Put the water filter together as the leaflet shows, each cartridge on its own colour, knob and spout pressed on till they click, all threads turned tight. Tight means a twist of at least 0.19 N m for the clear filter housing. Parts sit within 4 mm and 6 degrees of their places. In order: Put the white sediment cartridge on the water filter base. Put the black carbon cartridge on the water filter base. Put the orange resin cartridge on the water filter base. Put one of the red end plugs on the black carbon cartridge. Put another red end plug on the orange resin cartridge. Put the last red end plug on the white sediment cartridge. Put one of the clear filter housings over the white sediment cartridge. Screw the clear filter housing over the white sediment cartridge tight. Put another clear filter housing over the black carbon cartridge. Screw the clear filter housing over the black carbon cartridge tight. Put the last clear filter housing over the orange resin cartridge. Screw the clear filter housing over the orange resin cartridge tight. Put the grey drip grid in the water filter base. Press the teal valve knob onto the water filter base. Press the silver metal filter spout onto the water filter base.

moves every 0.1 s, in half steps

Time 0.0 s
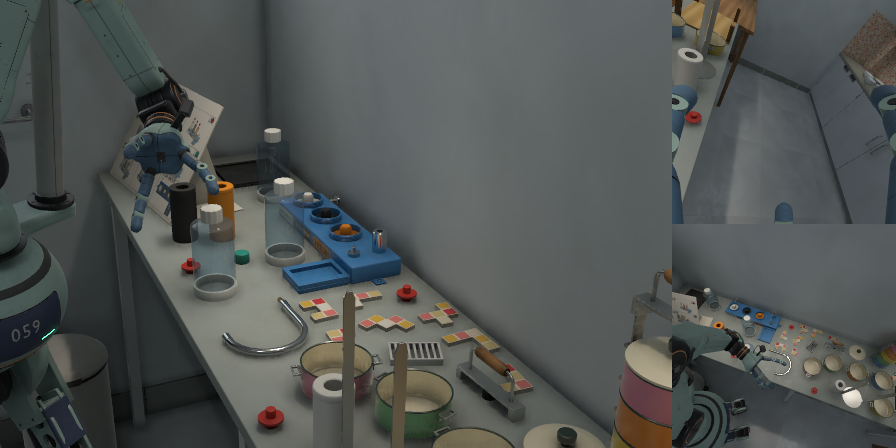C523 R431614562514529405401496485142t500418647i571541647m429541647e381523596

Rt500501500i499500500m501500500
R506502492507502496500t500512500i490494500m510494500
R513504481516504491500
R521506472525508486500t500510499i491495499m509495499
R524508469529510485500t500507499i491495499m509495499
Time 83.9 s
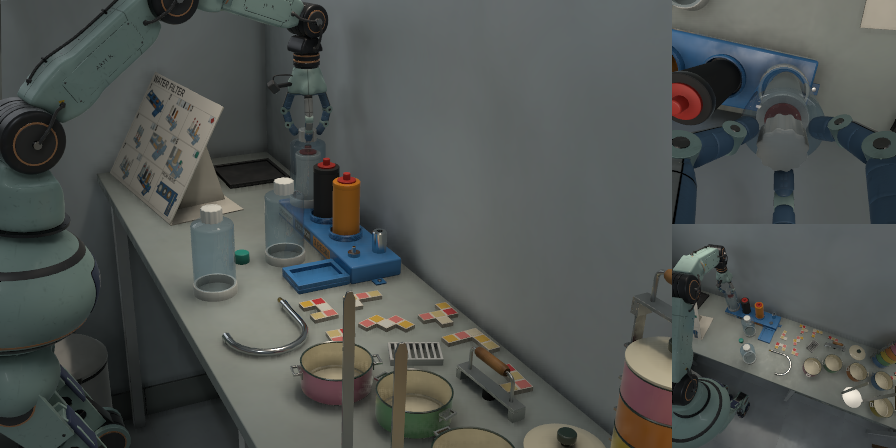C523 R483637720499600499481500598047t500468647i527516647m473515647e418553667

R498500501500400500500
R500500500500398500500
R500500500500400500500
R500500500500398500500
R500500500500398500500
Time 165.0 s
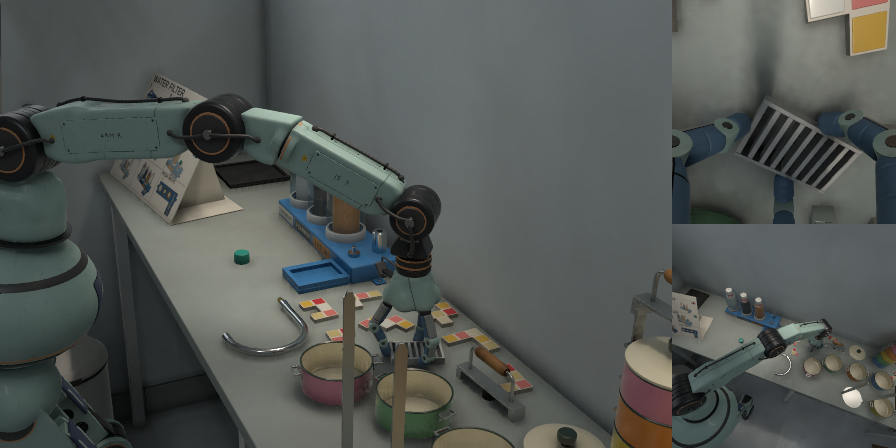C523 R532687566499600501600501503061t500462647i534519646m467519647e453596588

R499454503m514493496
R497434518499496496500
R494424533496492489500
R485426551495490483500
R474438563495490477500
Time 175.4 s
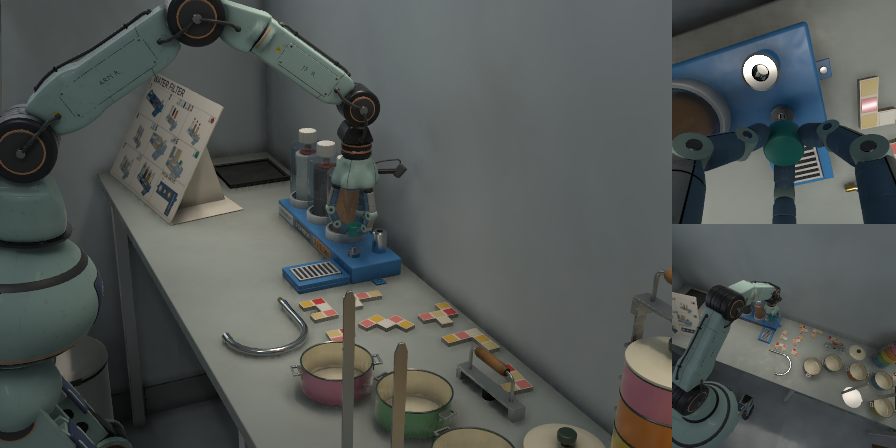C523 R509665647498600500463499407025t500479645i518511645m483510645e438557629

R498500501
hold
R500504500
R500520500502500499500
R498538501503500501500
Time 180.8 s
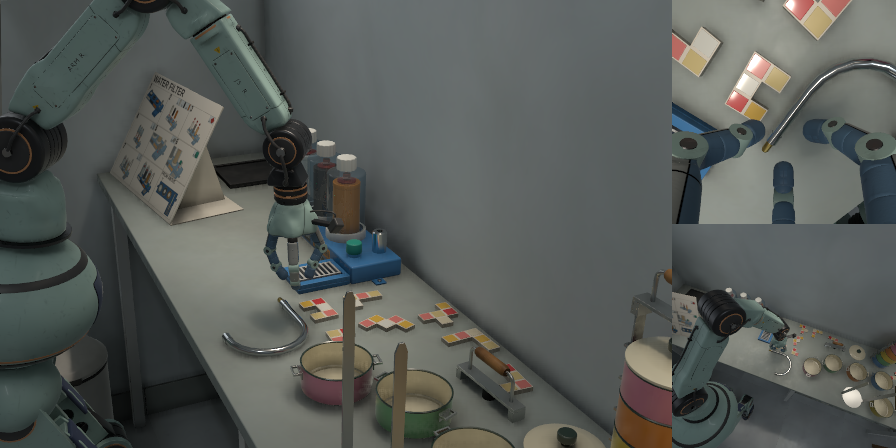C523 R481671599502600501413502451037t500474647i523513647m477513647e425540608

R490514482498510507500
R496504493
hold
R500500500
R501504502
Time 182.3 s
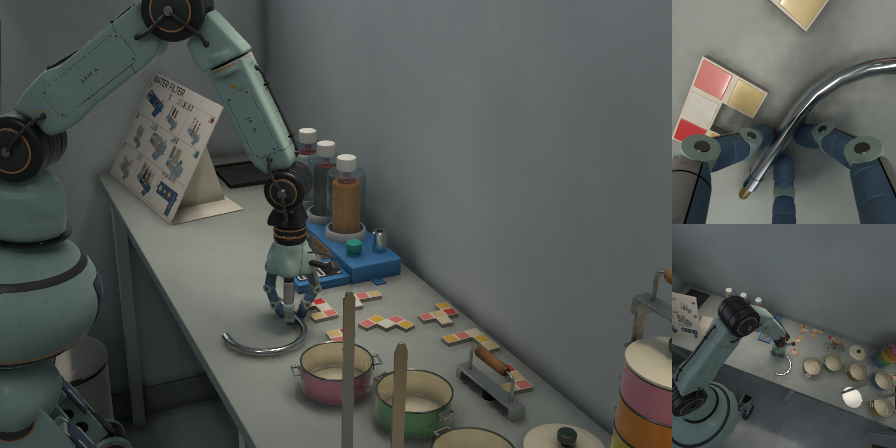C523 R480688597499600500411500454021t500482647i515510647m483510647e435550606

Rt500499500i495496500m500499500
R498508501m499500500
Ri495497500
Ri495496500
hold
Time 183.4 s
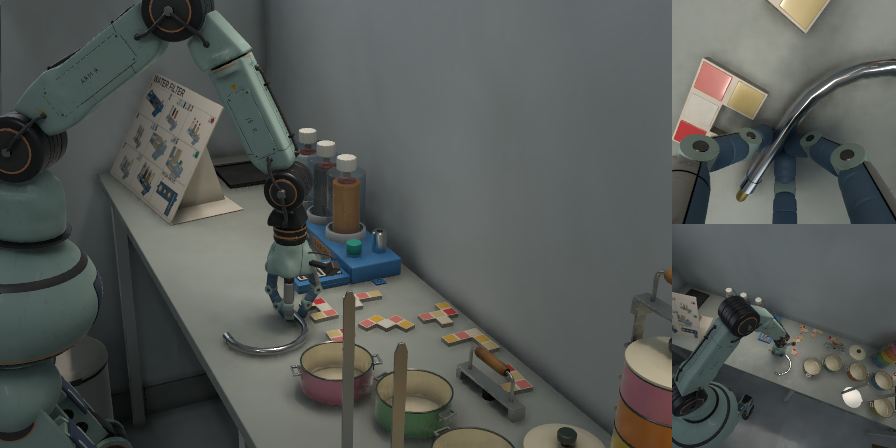C523 R480688597500600500411500454008t500482646i504506645m492506643e435550606

Rt500527484i473481474m524485480
R496502501t500526485i474481475m522486482
R496482501
R498458501500496500500
R507440502502488493500
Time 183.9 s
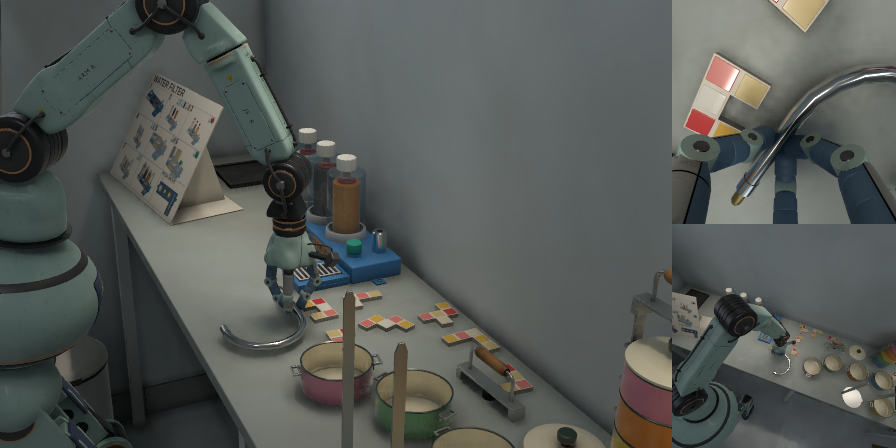C523 R480682597501600501412501452006t500483646i503507645m493506642e433548606

R514434504505480488500
R517432507505474484500
R518438511505470482500
R521442514504470480500
R521448514505472477500
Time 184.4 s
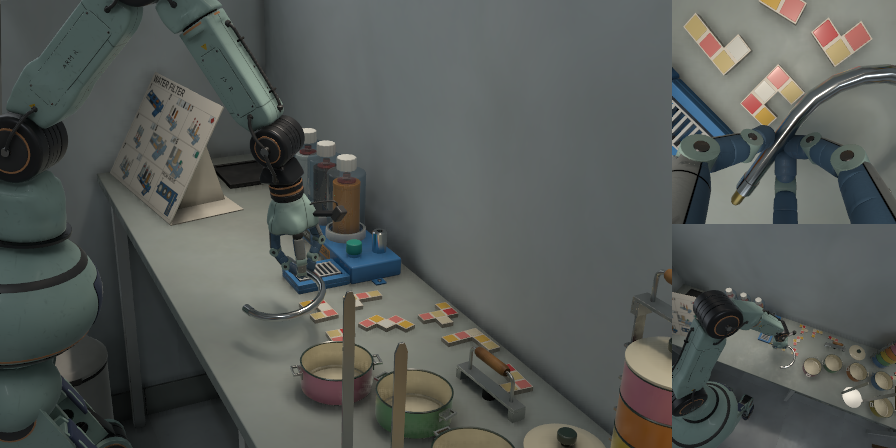C523 R485667600515599507427515434006t500483646i503507645m493506642e422537607

R524452516505472475500
R525460519505474475500
R528468521505476475500
R532472521503476476500
R532476521501478477500
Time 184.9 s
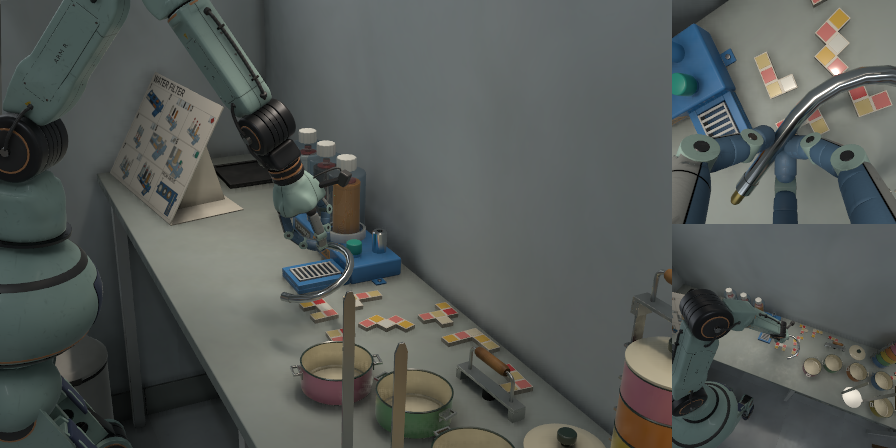C523 R494655606536592518453534419006t500483646i503507645m493506642e415532607

R533480523501480477500
R533482523501478477500
R533484523499478477500
R531484526498478475500
R531484530498478475500
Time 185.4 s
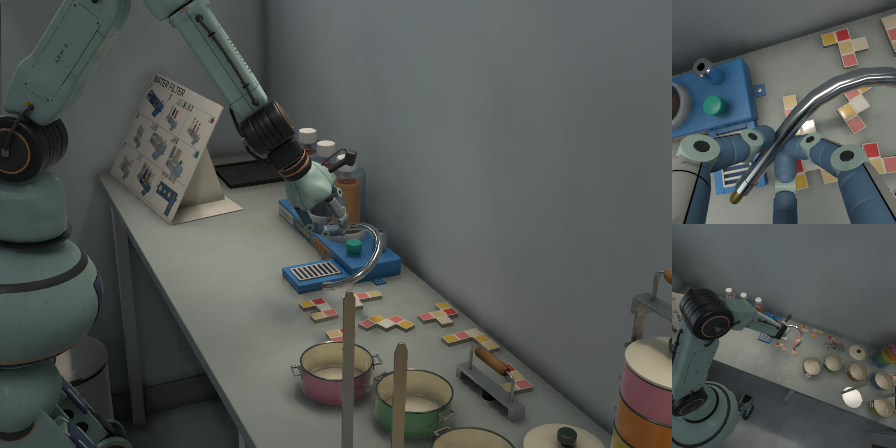C523 R503650613551582527478542412006t500483645i503507645m493506642e416532608

R529484531496478474500
R529484531496476474500
R527482531495476472500
R525482532495478470500
R521486533496480468500
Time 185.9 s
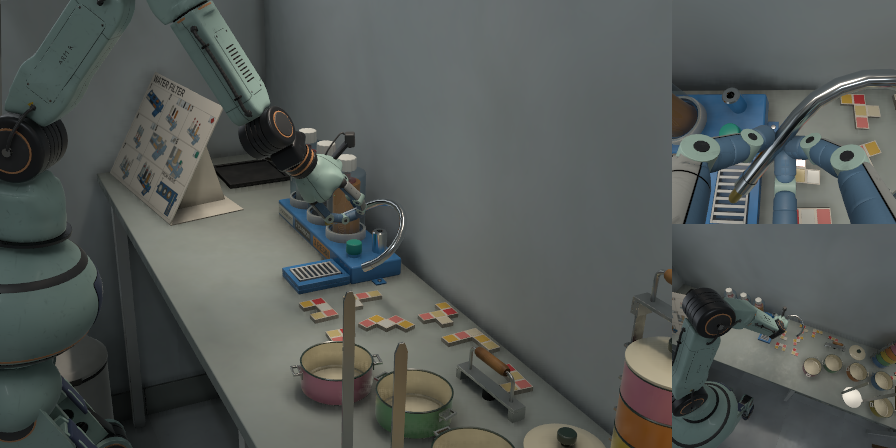C523 R511646622564568535508540409006t500483646i503507645m493506642e417533609

R522488535496480468500
R521490533496482468500
R519494534495484466500
R517498533497486465500
R517500534497486463500
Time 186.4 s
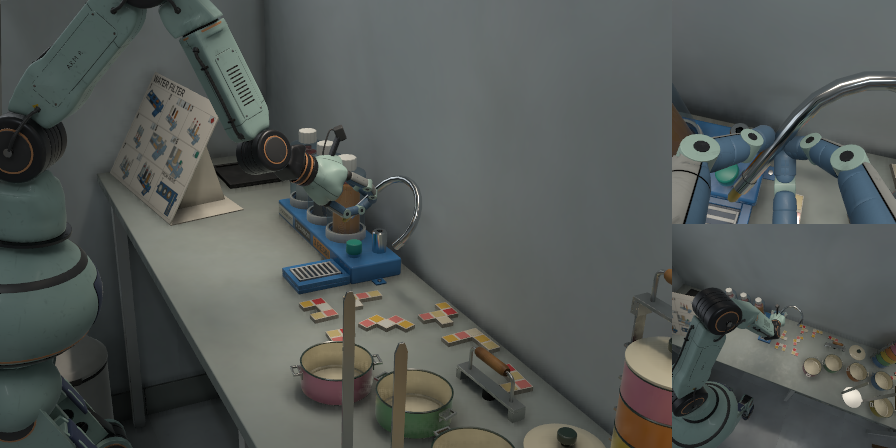C523 R516643632576547544533531411006t500483646i502507644m492505642e423538610

R517502533495488464500
R517504533495490464500
R515506533495492464500
R512506532493492464500
R510504532491492465500
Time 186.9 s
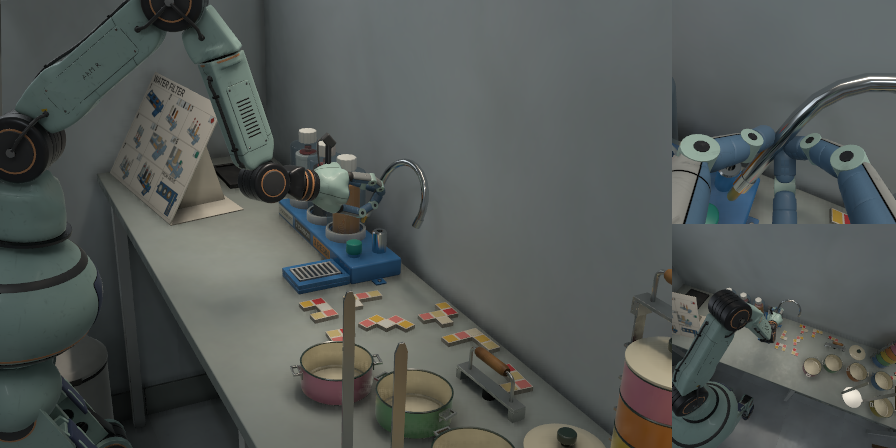C523 R521644641584523549548511413006t500483646i502507644m492505642e433548613

R510504532491494465500
R508504531489496464500
R506506532489496466500
R503508529490496469500
R502510525492498475500i476480476
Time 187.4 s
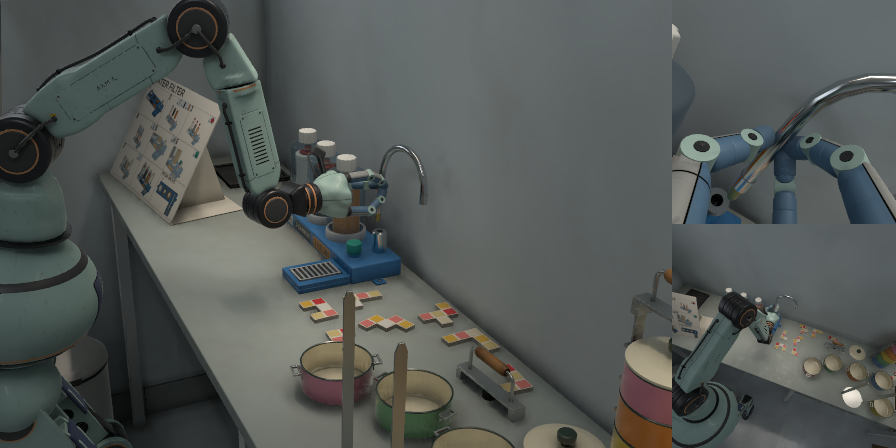C523 R522645649586502551551488415006t500483646i502507644m492505642e442559618

R502508512495500485500
hold
hold
hold
R499514503503498501500
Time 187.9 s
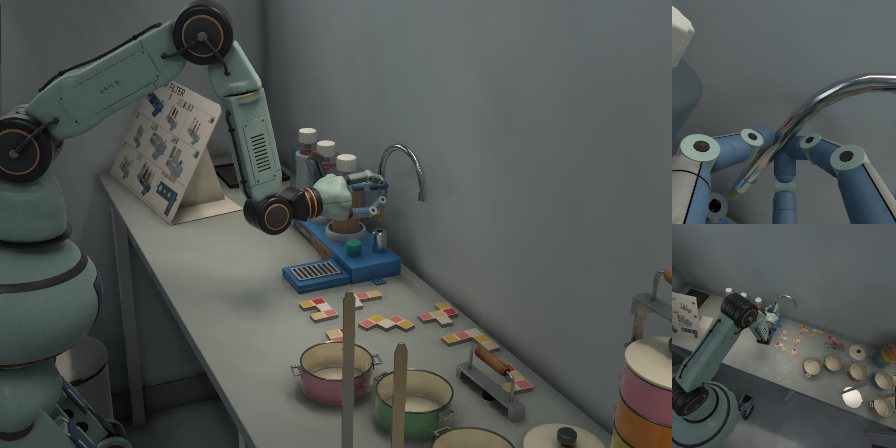C523 R523645650586498551550484415006t500483646i502507644m492505642e443563619

R499528503507496502500
R500530500
R500522500
R500518500502500499500
R500516500
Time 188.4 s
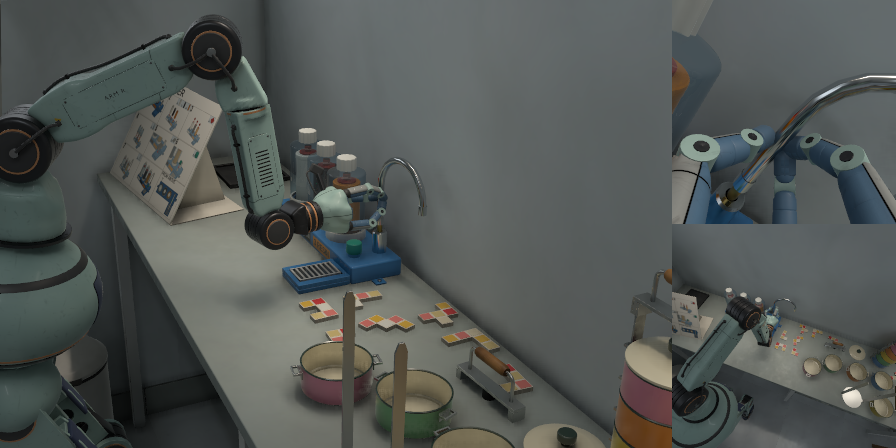C523 R522652650585497552552488415006t500483646i502507644m492505642e447569619

R500510500
hold
hold
R500506500
R500514500t500519490i481485484m517489488
R500514500t500507497i493494495m506496496
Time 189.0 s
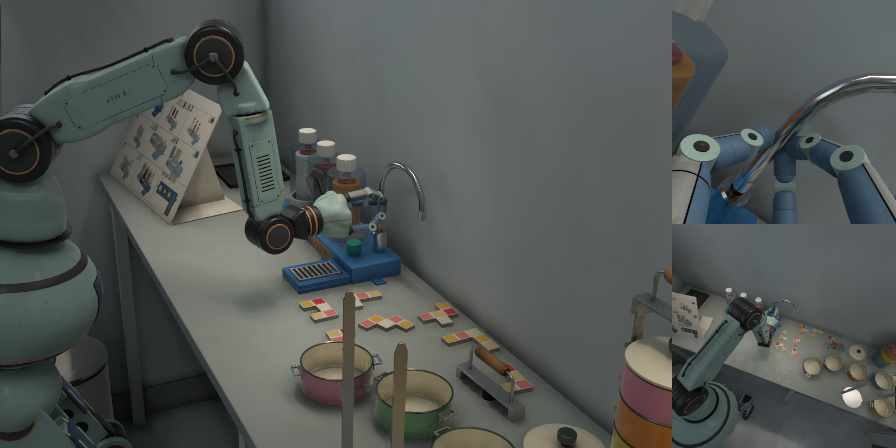C523 R522654650585497552552488415007t500483646i502507644m492505642e448571619

R500508500t500499500i501500500m499500500
Rt500497500i503501500m498502500
Rt500496499i504502499m496502500
Rt500490500i517507501m491505502
Ri521507501m490505503
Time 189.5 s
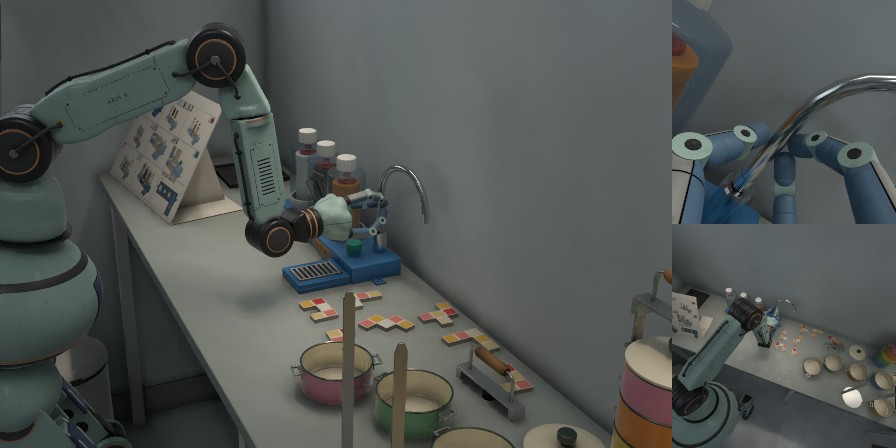C523 R522655650585497552551488415019t500476646i508510645m487508643e448572619

Rt500497501i521507501m491505503
Ri510502501m494503502
Ri501499501
hold
Ri497498500
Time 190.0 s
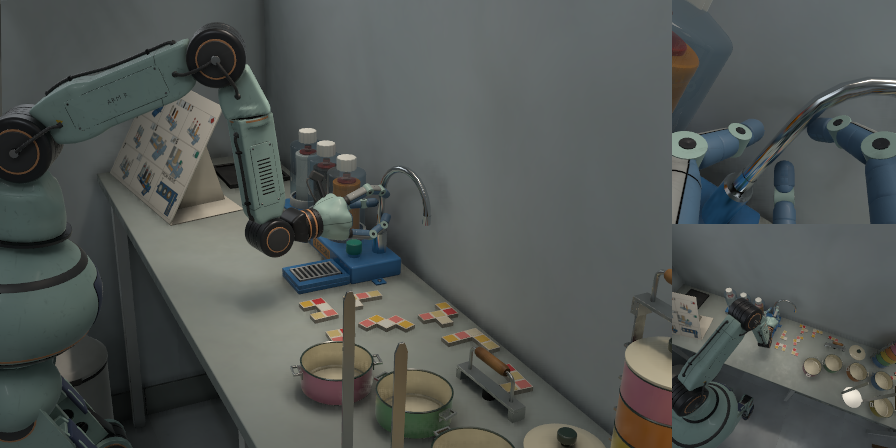C523 R522655650585497552552488415039t500473647i525515647m478513646e448572619

Rm499500500
hold
R497500499
R487500492496498501500
R478496482492496501500
R479488473484492501500
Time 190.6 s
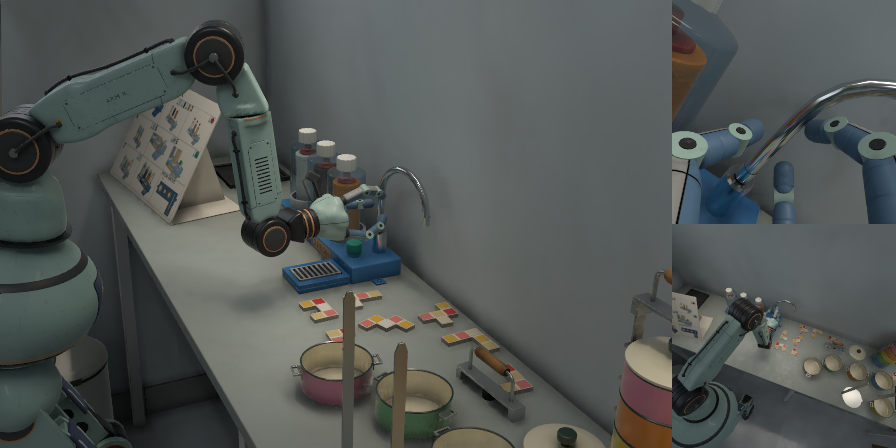C523 R520655649585499553553486416038t500473647i523514646m477513646e448570617

R488482470473486502500
R493476471468482504500
R495472472468482504500
R500470475467482502500
R503468476466482505500
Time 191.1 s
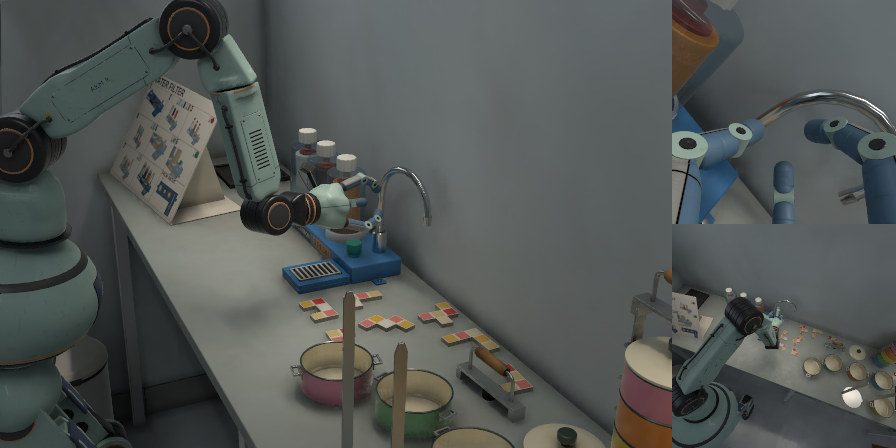C523 R518649641576517563565465432038t500473647i523514646m477513646e440557608

R504466480466482505500
R505464482466482505500
R508464485465484503500
R508464487465484501500
R509466489466486500500
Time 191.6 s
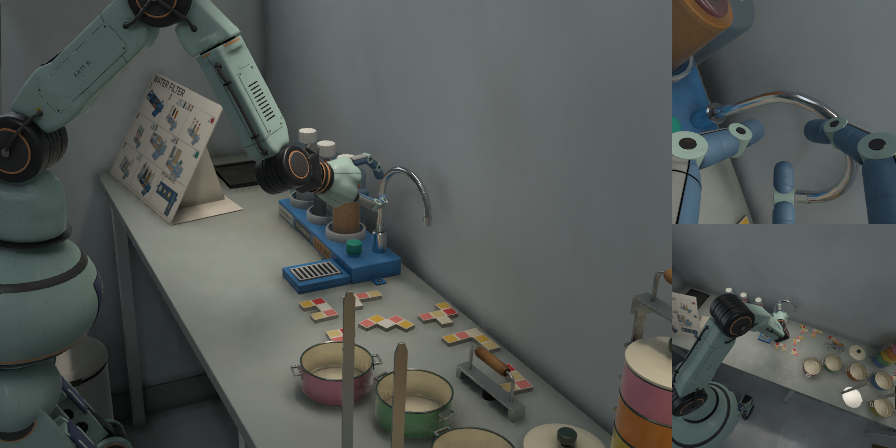C523 R519640637564540566575449457038t500473647i523514646m477513646e429544606

R512466490466486500500
R512468490466486498500
R512470490463486497500
R512470492463488497500
R513470496465490496500
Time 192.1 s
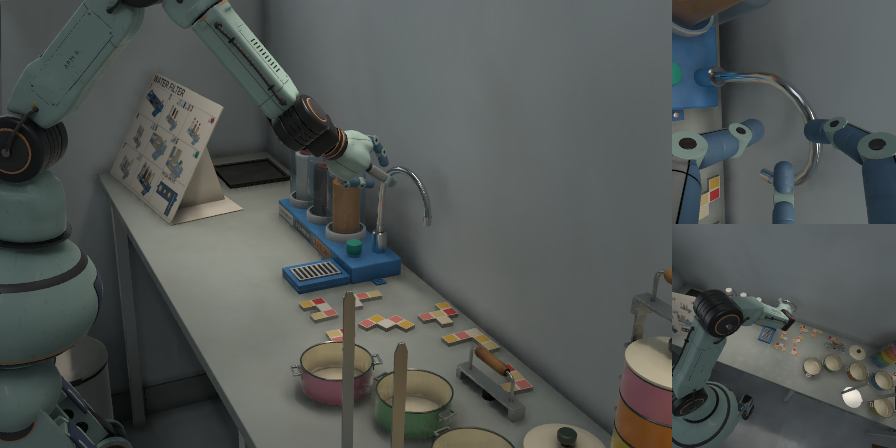C523 R522632634557559557577438486038t500473647i523514646m477513646e422537608

R516472499465490496500
R518478503464490499500
R518480503463490497500
R516482505465488494500
R514486506465488494500
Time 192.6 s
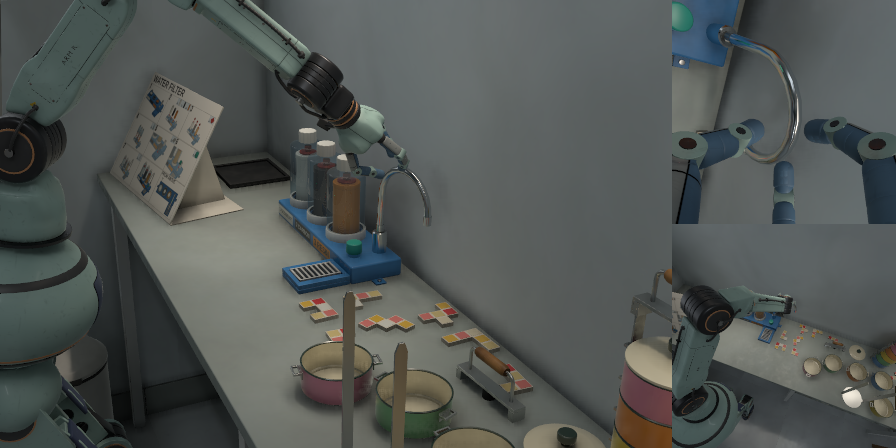C523 R526627634555573540575435516038t500473647i523514646m477513646e418534612

R514490506466490492500
R514494504470490491500
R513496502477490493500
R507500502487494498500
hold
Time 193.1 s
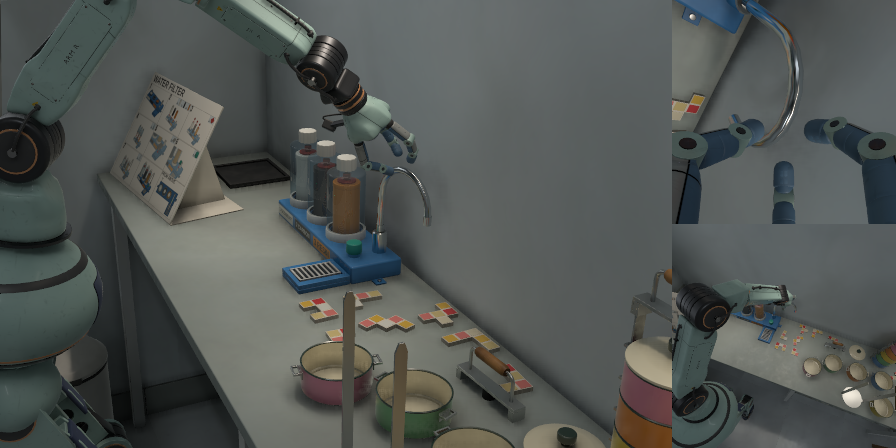C523 R529625635556578527568438538038t500473647i523514646m477513646e418534616

R500500500
hold
R503502501499500498500
R514514506497498497500
R525524513495496497500t500504500i496497500m503498500
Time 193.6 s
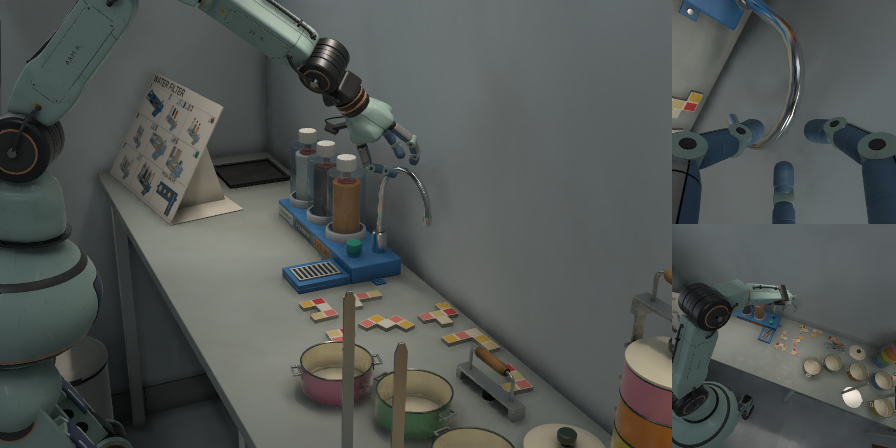C523 R531627635557578526567437540037t500473647i523514646m477513646e419535616

R523528512498498501500t500503499i497498499m504498499
R514522506503504503500t500503500i497498500m503499500
R497514497508512506500t500504499i496498499m504498499
R484504490511518507500t500501501i499499501m500500501
R481500485513520508500t500503499i496498499m504497499
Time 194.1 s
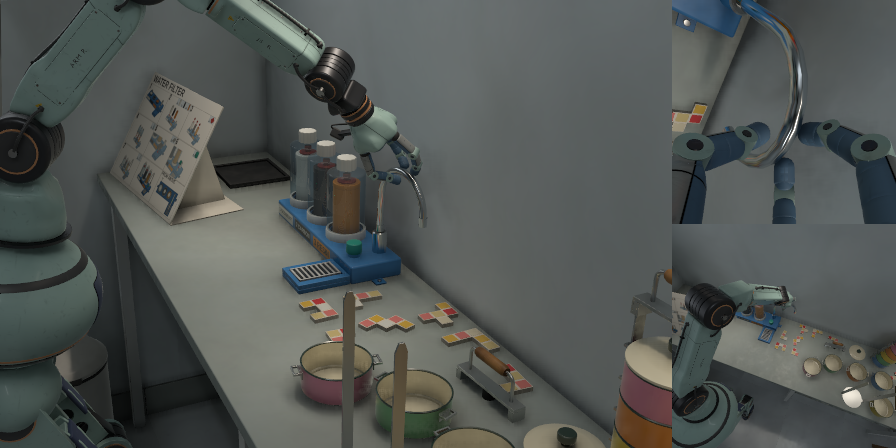C523 R532631635556579525573439530028t500478647i519511646m481511646e422537616

R483500486514520510500t500499501i501500501m499500501
R486500488514520510500t500499500
R486502488513520508500
R484502488513520508500
R484500488513520508500
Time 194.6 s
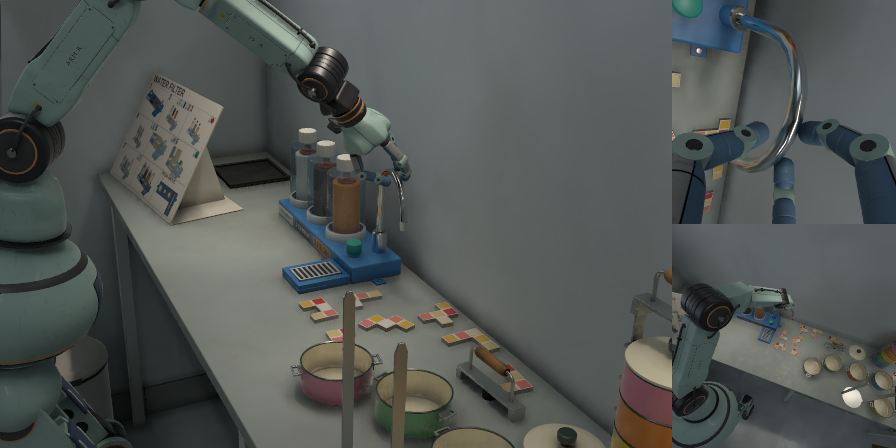C523 R528631632554581525582443507029t500478646i519511647m480511647e420535615

R482500489513522508500
R481500491514522510500
R481502493511520509500
R481502493511520509500
R482500495511520509500
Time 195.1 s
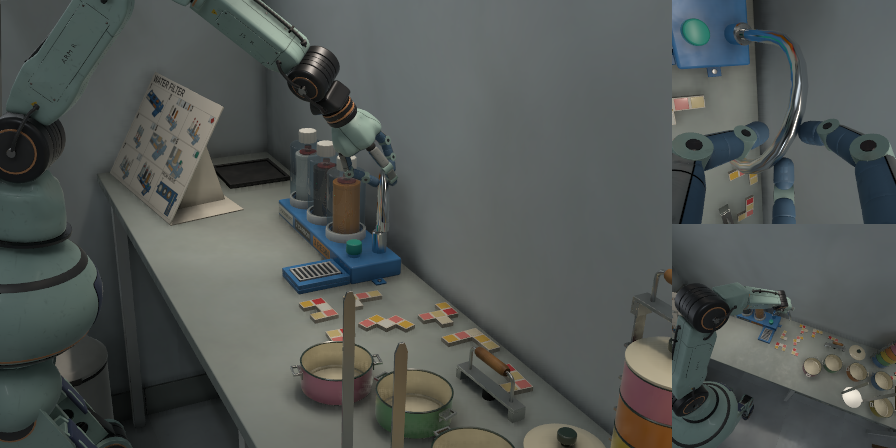C523 R522632630551582524586451483029t500478646i519511647m480511647e417533615

R479502494513520508500
R478502496513522508500
R479502498513522508500
R479502500511522509500
R479502500511520509500
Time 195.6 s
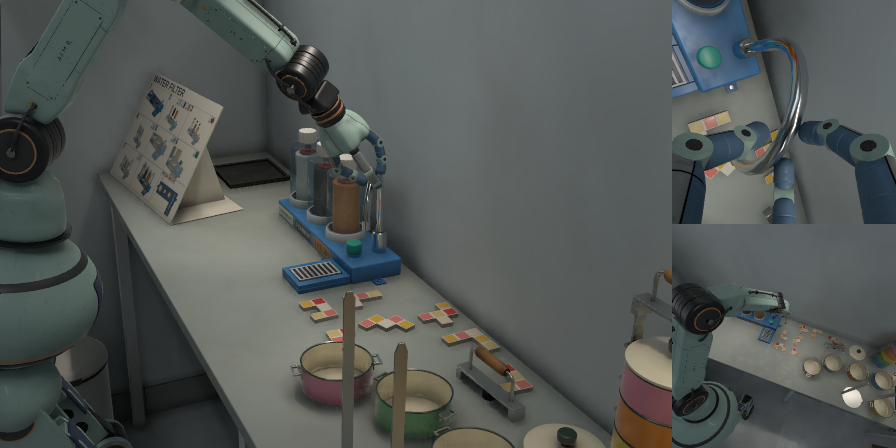C523 R516632629550584523583461461029t500478646i519511647m480511647e413531615

R477502501511520509500
R478502503511520509500
R477502505511522509500
R477502507511522509500
R478502509511522507500
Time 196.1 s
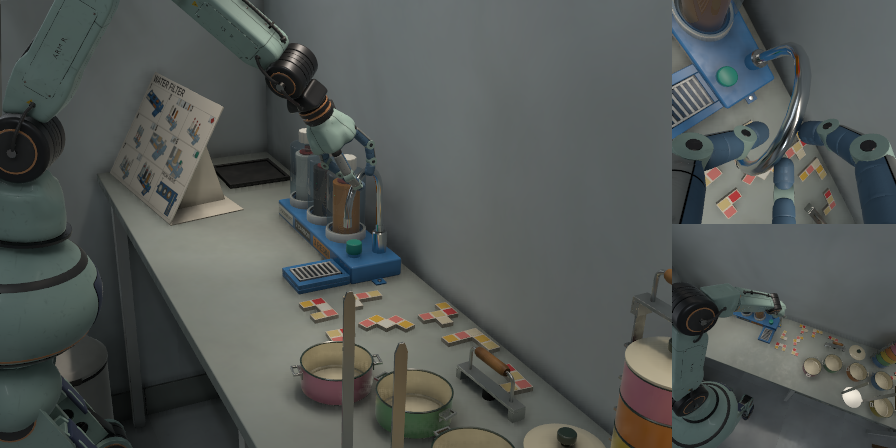C523 R510633630547585522576473441029t500478646i519511647m480511647e410529615

R480502509511520507500
R480500509511520507500
R480500510509520508500
R480502515511522509500
R478502517511522509500
